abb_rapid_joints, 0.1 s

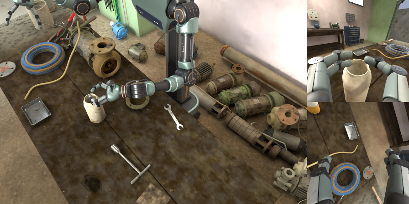R joints 76 10 68 27 -113 21, 712 -249 386, 50 30 -81, 86 -30 42, 126, tips 0 -75 146, 12 74 147, -12 74 147. L joints 14 22 102 -103 44 -137, 651 195 192, 77 -63 -7, -63 -78 0, 24, tips 0 22 129, 12 -19 131, -12 -20 131. Torso joints 686. Camera 865 1013 1106, -35 -50 -79, -77 63 -5
T_ROB_R: MoveAbsJ [76.2,10.1,67.9,26.6,-112.6,21.3], vmax, fine, tool0;
T_ROB_R: g_MoveTo 126.1;
T_ROB_R: Set_thumb [0.0,-74.9,145.6];
T_ROB_R: Set_index [11.5,73.7,146.7];
T_ROB_R: Set_middle [-11.5,73.7,146.7];
T_ROB_L: MoveAbsJ [13.7,21.7,102.1,-102.8,44.1,-137.2], vmax, fine, tool0;
T_ROB_L: g_MoveTo 24.5;
T_ROB_L: Set_thumb [0.0,21.9,129.5];
T_ROB_L: Set_index [11.5,-19.4,130.6];
T_ROB_L: Set_middle [-11.5,-19.9,130.9];
Set_torso [686.4];

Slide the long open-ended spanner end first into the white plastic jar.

T_ROB_R: Set_index [11.5,73.6,146.8];
T_ROB_R: Set_middle [-11.5,73.6,146.8];
T_ROB_L: MoveAbsJ [13.6,21.7,102.1,-102.8,44.1,-137.1], vmax, fine, tool0;
T_ROB_L: g_MoveTo 26.1;
T_ROB_L: Set_thumb [0.0,23.0,129.5];
T_ROB_L: Set_index [11.5,-20.4,130.6];
T_ROB_L: Set_middle [-11.5,-21.5,130.8];
